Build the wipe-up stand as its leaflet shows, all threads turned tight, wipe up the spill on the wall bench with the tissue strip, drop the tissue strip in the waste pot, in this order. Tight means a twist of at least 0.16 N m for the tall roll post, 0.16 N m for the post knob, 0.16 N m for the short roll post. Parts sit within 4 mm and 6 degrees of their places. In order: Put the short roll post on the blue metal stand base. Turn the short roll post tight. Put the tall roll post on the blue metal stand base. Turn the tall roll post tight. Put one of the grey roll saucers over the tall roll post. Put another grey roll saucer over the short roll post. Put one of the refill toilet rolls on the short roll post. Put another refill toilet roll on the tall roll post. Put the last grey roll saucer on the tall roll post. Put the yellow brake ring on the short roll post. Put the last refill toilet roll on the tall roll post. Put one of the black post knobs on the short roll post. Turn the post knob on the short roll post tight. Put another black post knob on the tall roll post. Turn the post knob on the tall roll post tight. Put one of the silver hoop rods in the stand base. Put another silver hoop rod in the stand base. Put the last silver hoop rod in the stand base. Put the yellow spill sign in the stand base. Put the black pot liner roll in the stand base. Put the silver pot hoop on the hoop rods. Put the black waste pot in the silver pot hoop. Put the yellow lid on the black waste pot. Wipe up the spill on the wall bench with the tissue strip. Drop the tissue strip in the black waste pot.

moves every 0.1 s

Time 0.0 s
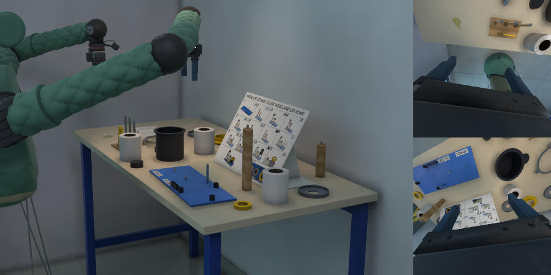C514 R486589835500600500465500594110e472551710 L389606915500600500535500406110e279582967

R499499498 L499498499
R499497498 L499497499
R499493499e502497506 L499493498e503492500
R499487499e502491506 L499487498e503486500
R499481498e502485505 L499481498e503480500
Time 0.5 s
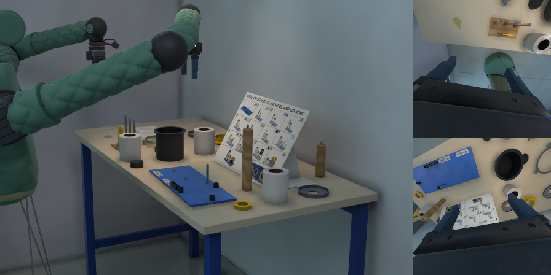C514 R486587835500600500465500594110e472549710 L389603915500600500534500406110e279579967

R499477498e502482505 L499477499e503477500
R500472498e501479506 L500472499e504474500
R500471499e501479507 L500471499e504474500
R500474499e501481506 L499474499e504476500
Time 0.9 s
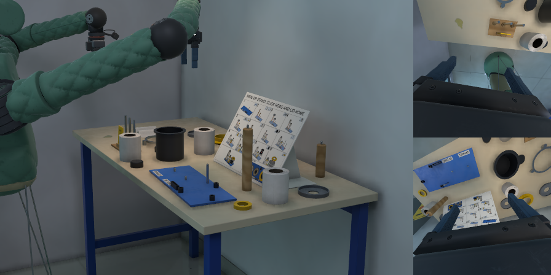C514 R486576835500600500465500594110e472540710 L389593915500600500534500406110e279570967

R499479499e502483506 L499478499e503478500
R499479498e502483505 L499478498e503478500
R499478498e502483505 L499478498e503477500
R499479498e502483506 L499479498e503478500
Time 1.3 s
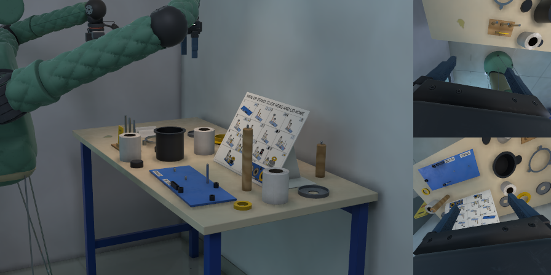C514 R486568835500600500465500594110e472531710 L389584915500600500535500406110e279561967

R499480499e502484506 L499480498e503479500
R499480499e502484506 L500480499e504479501
R499478499e502482506 L500477499e504477500
R500479498e502482506 L499478499e503477500
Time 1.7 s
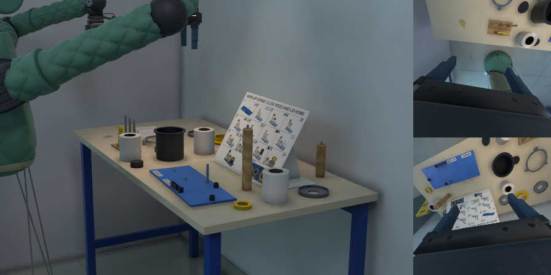C514 R486560835500600500465500594110e472523710 L389576915500600500534500406110e279553967

R500478498e502482506 L499478498e503477500
R499478498e502482506 L499478498e503477500
R499477498e502482506 L499477498e503477500
R499478498e502483506 L499478498e503478500
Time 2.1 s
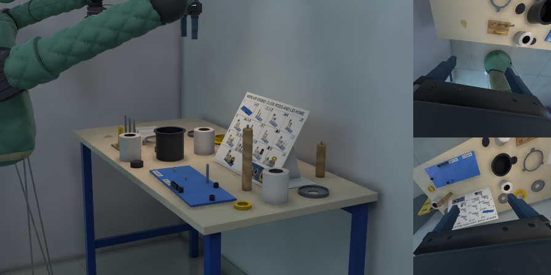C514 R486551835500600500465500594110e472514710 L389568915500600500534500406110e279545967

R499479499e502483506 L499479499e504478500
R499479499e502483506 L499479499e504477500
R499479498e502483506 L499478498e503477500
R499480498e502484506 L499480498e504479501
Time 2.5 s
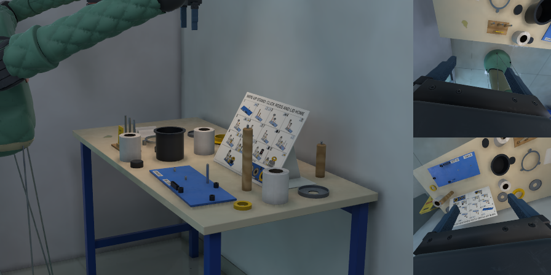C514 R486543835500600500465500594110e472506710 L389559915500600500534500406110e279536967

R499485498e503485506 L499485498e503481501
R499491498e503492506 L499491499e503487501
hold
hold
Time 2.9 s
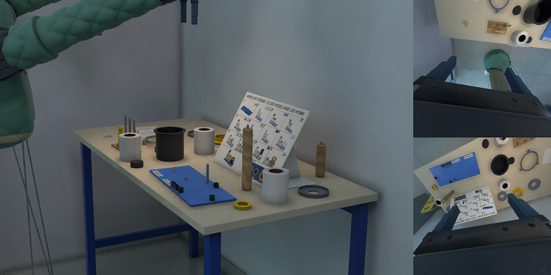C514 R486539835500600500466500594110e472501710 L389556915500600500535500406110e279532967

hold
hold
hold
R499498498 B500497502
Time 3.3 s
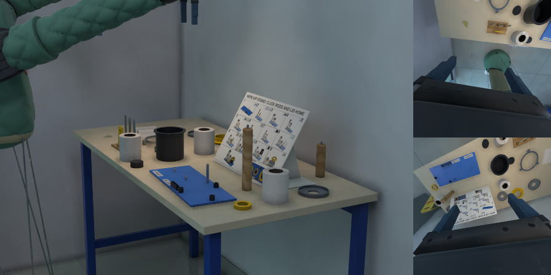C514 R486539835500600500465500594110e472501710 L389556915500600500534500406110e279532967

B502489508
L500498497 B504477516
B505465524
B507453532
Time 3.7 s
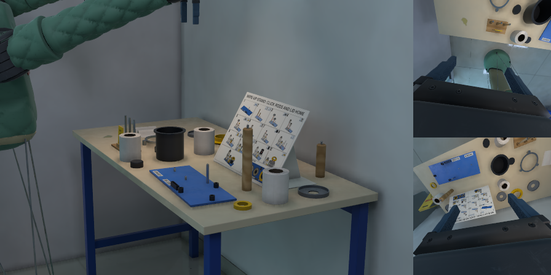C514 R488539835500600499462501592110e479502708 L387556911500600499538499408110e276531958

B510444539
B511439542
B511434546
B511434546
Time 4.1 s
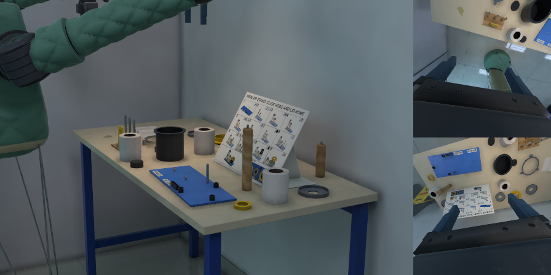C514 R493539833500600500451500587110e498502707 L384555896500600500549500413110e267531932

B512434545
B511439542
B509446538
B507454532
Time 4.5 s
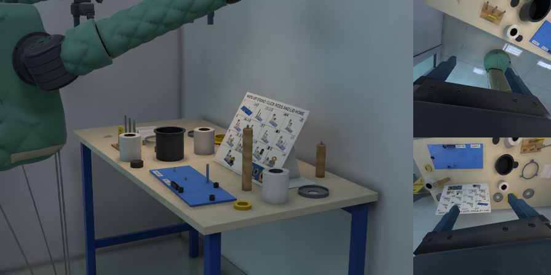C514 R497539834500600500441500580110e518501710 L382556883500600500559500420110e261532903

B505466522
B503478514
hold
hold
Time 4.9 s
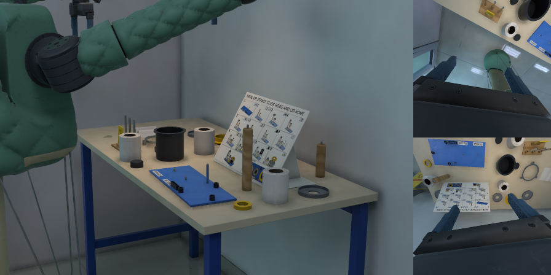C514 R500539833500600500437500578110e526501711 L382556877500600500563500422110e260533892

hold
hold
hold
hold
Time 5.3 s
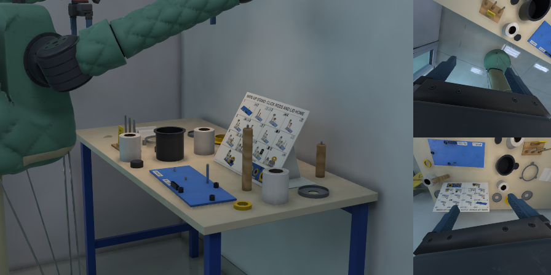C514 R499539834500600499437501578110e526501710 L381556878500600500563500422110e260532892

hold
hold
hold
hold
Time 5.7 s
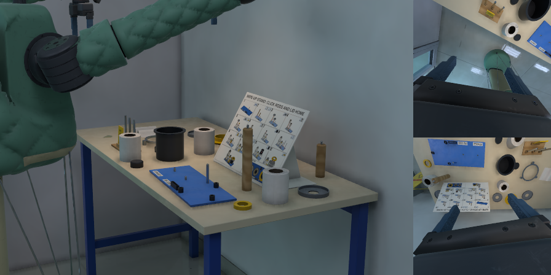C514 R499539833500600500437500578110e526501710 L381556877500600500563500422110e260532892

hold
hold
hold
hold
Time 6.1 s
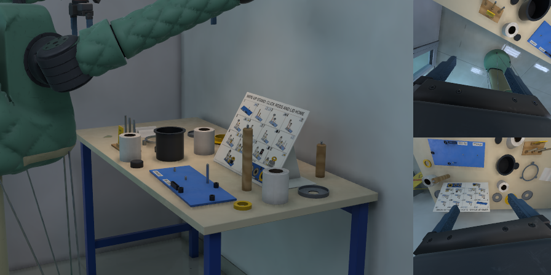C514 R499539833500600500437500578110e526501710 L381556878500600500563500422110e260532892

hold
hold
R508506496500501500496
R518513493500502500489
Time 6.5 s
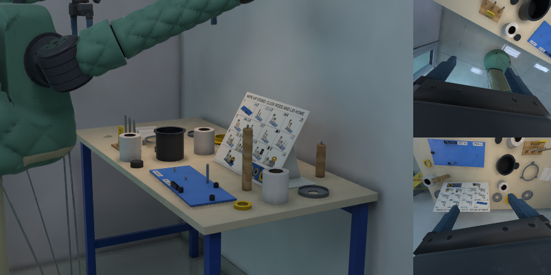C514 R500540833500600500437500578110e526502710 L381556878500600500563500422110e260532892

R529522489500502500500
R536527487500503500488
R541532486500503500500e510521489
R541532487501503500492
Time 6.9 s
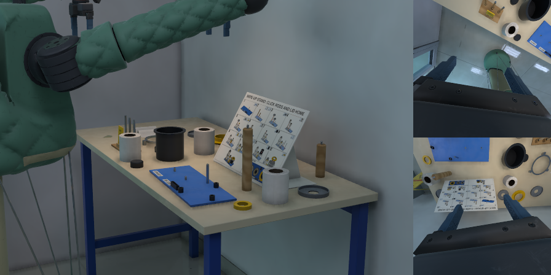C514 R514551829500600499440500580092e530509704 L382556877500600500563500422110e260532892

R542532487501504500500
R541532487500504500493
R542532486500503499500
R543534486500503499492e507521493
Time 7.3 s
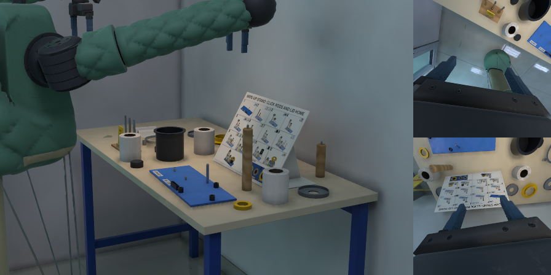C514 R532565824500600500444500583077e534518697 L381556878500600500563500422110e260532892

R543533485500504500500e506519494
R542532486500504500493e505519496
R543533486500504500500
R542532487501503499500
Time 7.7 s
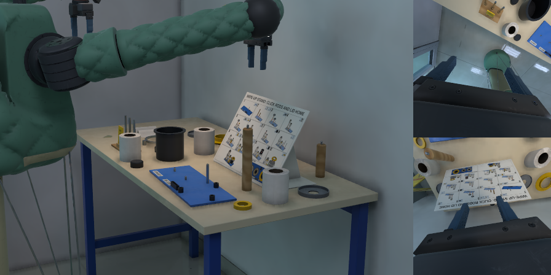C514 R550580819499600499449500586062e537525693 L381556877500600500563500422110e260532892

R544533486501503499500
R543533486500504500500
R542533486500504500500
R541533486500503499500e503518507
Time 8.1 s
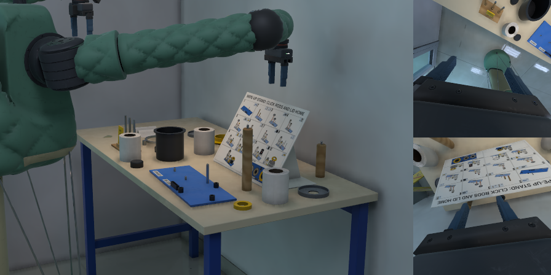C514 R568594814499600500454500589062e538534690 L381556878500600500563500422110e260532892

R543533486500503499500e502518507
R543532487501504499500e502519509
R542533486501504499500
R541533486500503500500
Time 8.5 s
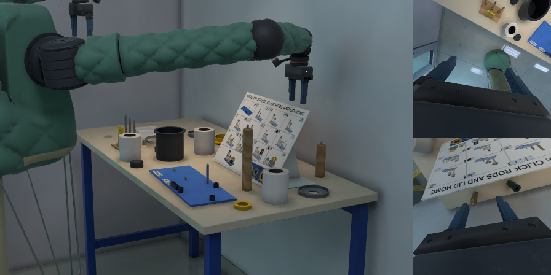C514 R586608809500600500458500591062e539540690 L381556878500600500563500422110e260533892

R540535487500503500500
R537536489500504499500
R531538490500504499500
R523536492501503499500
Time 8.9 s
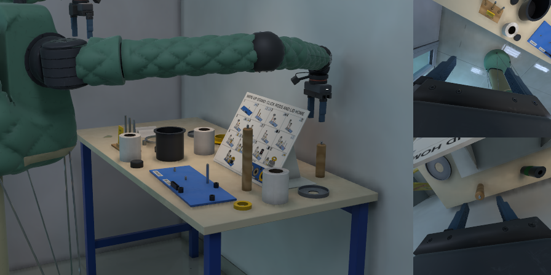C514 R601624805499600499463500593062e540549695 L381556878500600500563500422110e260533892

R514532494501502499500
R507525496
R503516498500501500500
R501510498500501500500
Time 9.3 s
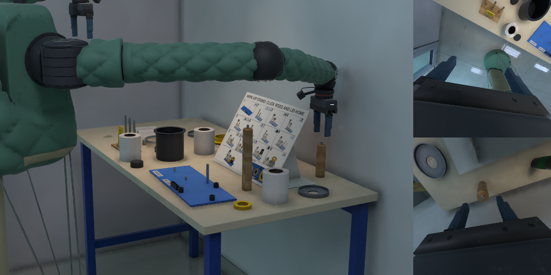C514 R606635803500600500465500594062e540556696 L381556877500600500563500422110e260533892

R500504499
hold
hold
hold
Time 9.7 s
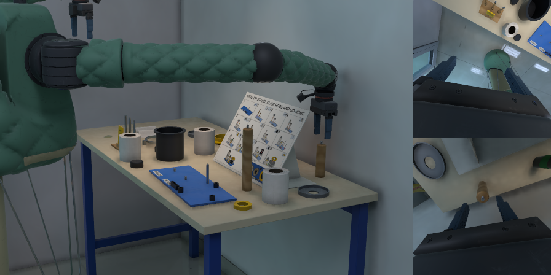C514 R606637803500600500465500594062e540556697 L381556878500600500563500422110e260533892

hold
hold
R500497497
hold
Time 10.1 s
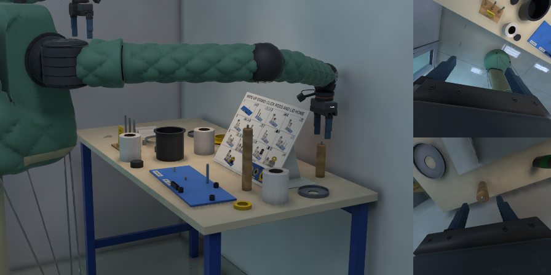C514 R606636803500600500465500594062e540556696 L381556878500600500563500422110e260533892

hold
hold
hold
hold
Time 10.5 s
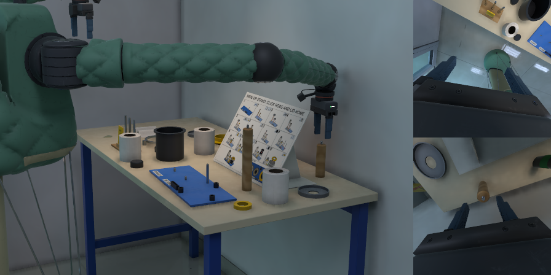C514 R606636803500600500465500594062e540556696 L381556878500600500563500422110e260533892

hold
hold
hold
R499511499
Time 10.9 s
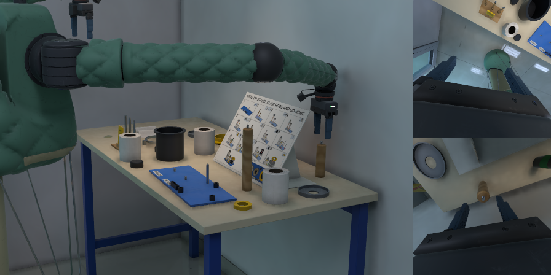C514 R606636803500600500465500594062e540556696 L381556878500600500563500422110e260533892

R498525501e498514517
R498535501
R499536499
R500529498
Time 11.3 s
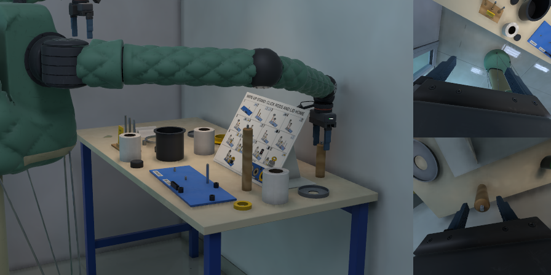C514 R605649804500600500465500594062e539561699 L381556878500600500563500422110e260532892

R500519498
R499507499
hold
hold
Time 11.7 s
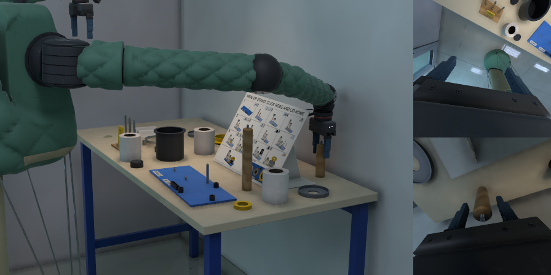C514 R605654803500600500465500594062e539564700 L381556877500600500563500422110e260533892

R500499498500500500460
R500499499500500500460
R500499499500500500460
R500499499500500500460
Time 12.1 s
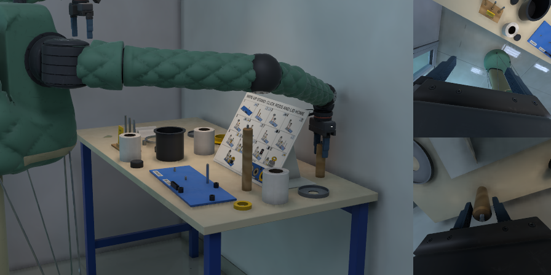C514 R605654804500600500465500594035e539564700 L381556878500600500563500422110e260532892

R500499498500500500465
hold
hold
hold
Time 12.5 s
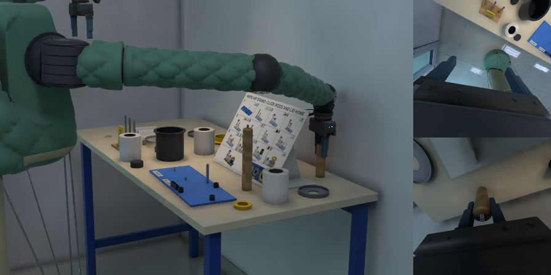C514 R605654804500600500465500594033e539564700 L381556878500600500563500422110e260532892

R499487498
R499474498
R500459499501499500500
R499451499500498500500
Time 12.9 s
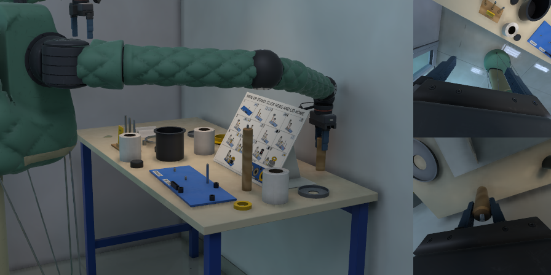C514 R605646804500600500465500594033e540560698 L381556878500600500563500422110e260533892

R500445498500497500500
R499443499500497500500e499476505
R500441499500497500500
R500440499
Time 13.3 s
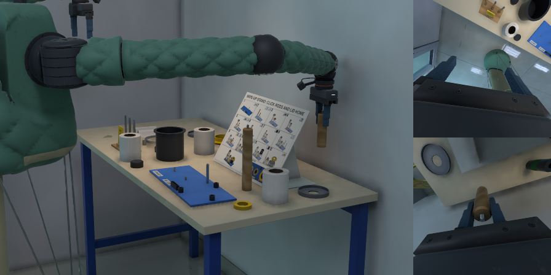C514 R605623804500600500461500592033e540549695 L381556878500600500563500422110e260533892

R500442498500498500500
R499441499500497500500
R495443498500497500500
R490443498500498500500
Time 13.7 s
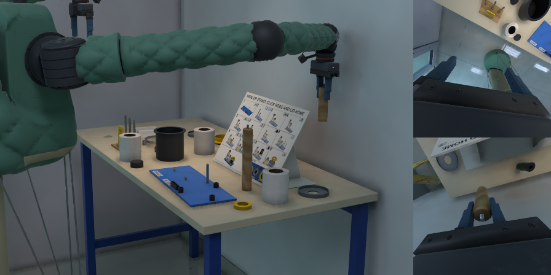C514 R605599803501600500458500591033e539539694 L381556878500600500563500422110e260532892

R477453497500498500500e497479499
R463462497500498501500
R452477496500497501500
R445487497
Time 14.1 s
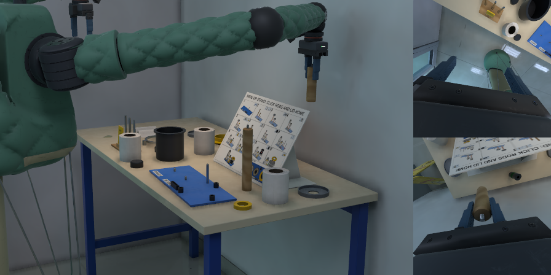C514 R591584803501600500455500589033e538531686 L381556878500600500563500422110e260533892

R443498497500498501500
R443502497500498501500e500499490
R442505495500498501500e500500490
R442504495500498500500e500501492
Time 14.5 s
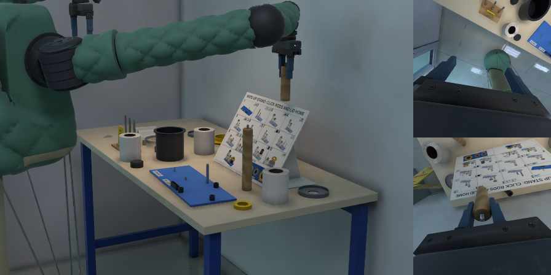C514 R568584802501600500452500588033e538529678 L381556878500600500563500422110e260532892

R442506493500498501500e500502492
R442505493500498501500e500501494
R443506491500498501500e500501495
R444505490500498501500e500502496
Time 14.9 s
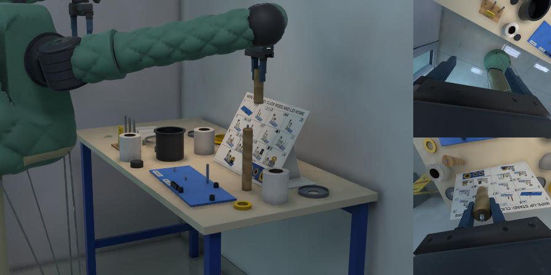C514 R545586799501600500450501587033e537528672 L381556878500600500563500422110e260532892

R443506489500498501500e500502496
R443505488500498501500e500501498
R444505486500498501500e500501498
R444505485500498501500e500500499
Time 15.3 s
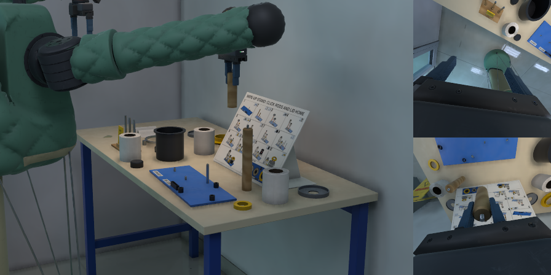C514 R522589795501600500447500585033e537528669 L381556878500600500563500422110e260532892

R445506485
R446507485500499500500
R447513485500498500500
R451520485500498501500e502506508
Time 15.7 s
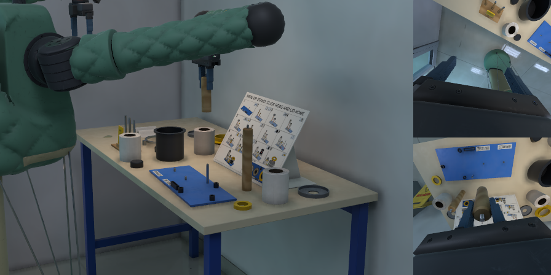C514 R499592789501600500446501584033e537528669 L381556878500600500563500422110e260532892

R459533487e503510511
R470542491500499501500
R481550494
R489554495500499500500e506529512
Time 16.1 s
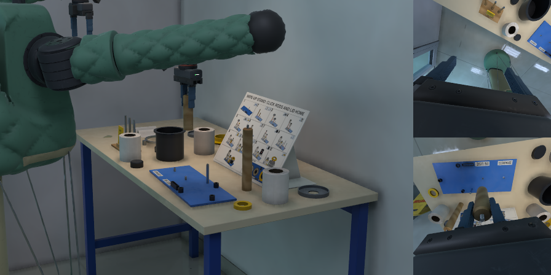C514 R486609785500600500444500583033e538534672 L381556878500600500563500422110e260532892

R495555497501499500500e504528513
R497554498501498500500e504527511
R499550498e503527511
R500544498e502526510
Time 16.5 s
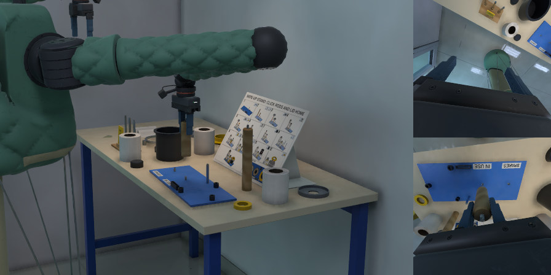C514 R485632785500600500443500582033e540545676 L381556878500600500563500422110e260532892

R500536499e502522508
R500527499e501517508
R500517499
R499510498
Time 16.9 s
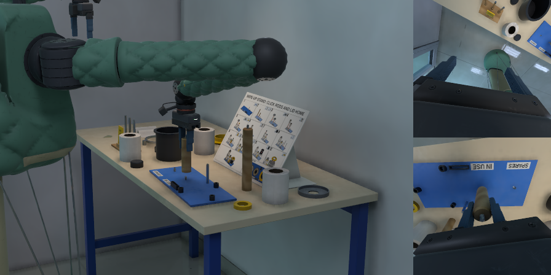C514 R485645785500600500443500582033e540552678 L381556878500600500563500422110e260532892

R499503498
hold
R500499499
hold
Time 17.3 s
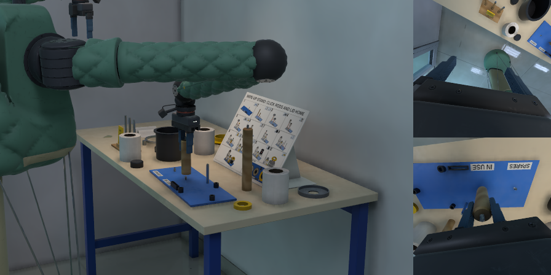C514 R485646785500600500443500582033e540553678 L381556878500600500563500422110e260532892

hold
hold
hold
hold
